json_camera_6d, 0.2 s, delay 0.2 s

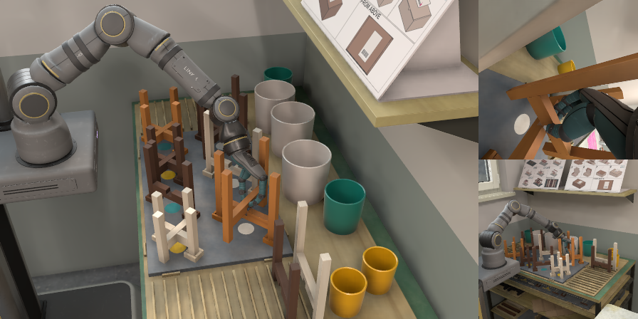R 22 95 1255, -20 94 28, 83 31 -46, 12, tips 12 27 104, 20 51 105, 6 51 106. Base. Camera 929, -1 -81 -59
{"arm": {"position": [0.022, 0.095, 1.255], "rotation": [0.519, -0.140, 0.843, 0.832, 0.312, -0.460], "gripper": 0.012, "thumb": [0.012, 0.027, 0.104], "index": [0.020, 0.051, 0.105], "middle": [0.006, 0.051, 0.106]}, "base": [0.000, 0.000, 0.000]}

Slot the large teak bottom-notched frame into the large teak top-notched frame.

{"arm": {"position": [0.022, 0.101, 1.260], "rotation": [0.518, -0.140, 0.844, 0.832, 0.312, -0.459], "gripper": 0.000, "thumb": [0.014, 0.044, 0.098], "index": [0.018, 0.043, 0.102], "middle": [0.004, 0.040, 0.101]}, "base": [0.000, 0.000, 0.000]}
